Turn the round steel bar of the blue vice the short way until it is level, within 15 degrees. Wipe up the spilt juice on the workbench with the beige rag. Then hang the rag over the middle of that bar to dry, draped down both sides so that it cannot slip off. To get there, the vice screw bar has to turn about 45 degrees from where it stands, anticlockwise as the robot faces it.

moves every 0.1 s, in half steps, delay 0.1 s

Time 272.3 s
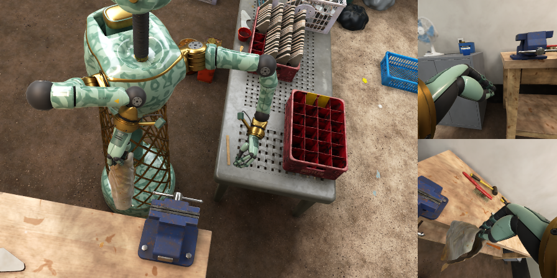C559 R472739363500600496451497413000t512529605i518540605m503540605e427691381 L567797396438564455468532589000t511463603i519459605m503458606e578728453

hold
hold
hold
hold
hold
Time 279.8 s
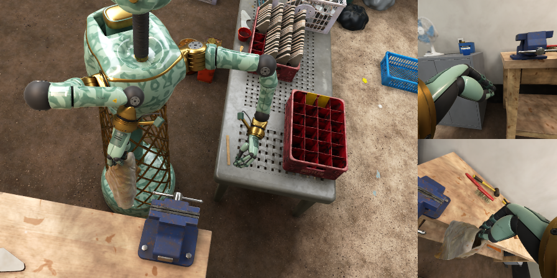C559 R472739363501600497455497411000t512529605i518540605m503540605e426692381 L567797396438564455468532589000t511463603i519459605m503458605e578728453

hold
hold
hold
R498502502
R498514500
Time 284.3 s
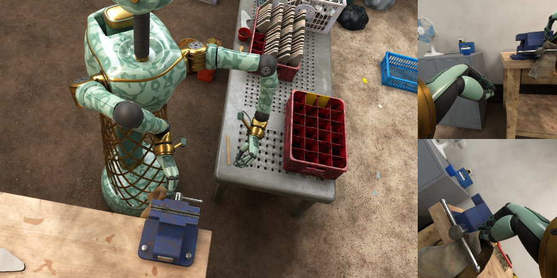C559 R508771354499578437529440425000t510529605i519537604m504540605e475706381 L567797396438564455468532589000t511464603i518458605m503458606e578728453

hold
hold
hold
Li500501500
hold
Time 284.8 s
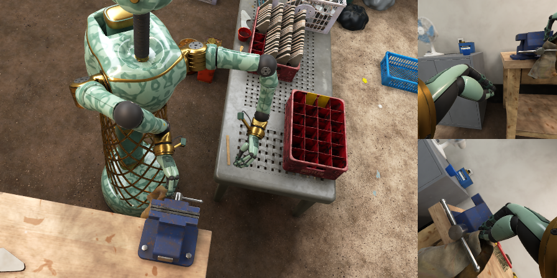C559 R508771354499578437529440425000t510529605i519537604m504540605e475706381 L567797396438564455468532589000t511464603i519458605m503458606e578728453

hold
Li500502499
hold
hold
hold
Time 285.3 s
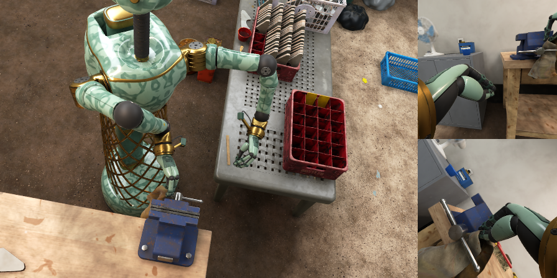C559 R508771354499578437529440425000t510529605i519537604m504540605e475706381 L567797396438564455468532589000t511463603i519459605m503458606e578728453

hold
R504498501500496500500
R512496500500492502500
R524494500499488504500
R536494500501484504500
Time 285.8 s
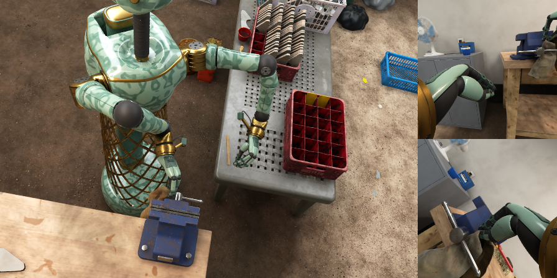C559 R510770354501578437533440427000t510529605i519537604m504540605e475705381 L567797396438564455468532589000t511463603i519458605m503458606e578728453

R541496499501484504500 Li499502500
R542498501501484504500
R540506504504488503500
R537518508504492501500
R530528515504496499500
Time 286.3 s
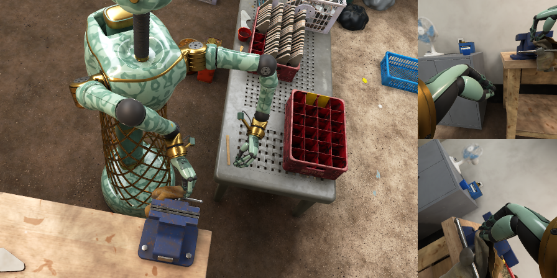C559 R522771354505579439544444430000t510529605i519537604m504540605e477705383 L567797396438564455468532589000t511464603i519458605m503458606e578728453

R519532521507498497500e518540491
R508536524507500497500e511544482
R498538524507500497500e512542488
R491540519507498497500
R488544514507500497500e508536491
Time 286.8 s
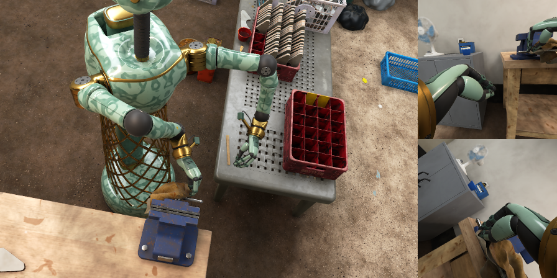C559 R526781360508582444544447428000t510529605i519537604m504541605e481715381 L567797396438564455468532589000t511464603i519458605m503458606e578728453

R484544510504500499500e503544484
R483540505504500499500e499540484
R485530504504500499500
R489520502
hold
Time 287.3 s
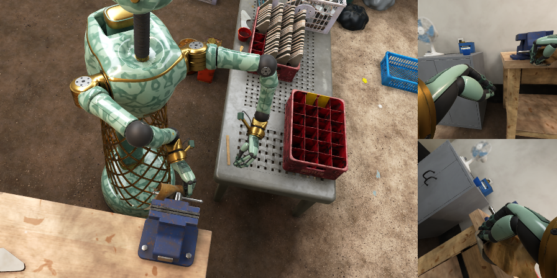C559 R523791361509584447544449426000t510529605i519537604m504541605e482724378 L567797396438564455468532589000t511464603i519458605m503458606e578728453

R498502502
R498500502
hold
hold
hold
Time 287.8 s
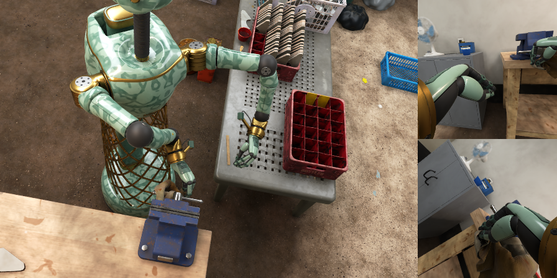C559 R523792362509584447544449426000t510529605i519537604m504541605e482725378 L567797396438564455468532589000t511464603i519458605m503458606e578728453

hold
R496498501 Li499503499
hold
hold
hold
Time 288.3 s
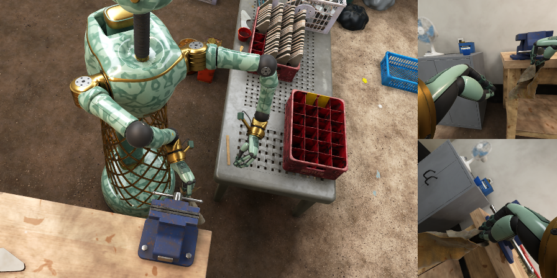C559 R523792362509584447544449426000t510529605i519537604m504541605e482724378 L567797396438564455468532589000t511464603i518459605m503458606e578728453

Li500502499
hold
hold
hold
hold
